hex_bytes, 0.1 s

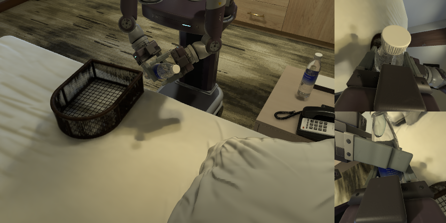R -31 673 935, 56 68 -47, -74 15 -66, 58. L -39 647 904, -87 39 -29, -47 -81 34, 75. Camera 912, -1 68 73, 100 1 0

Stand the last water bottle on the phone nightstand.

8008008008008008007C2800800800800800800A10
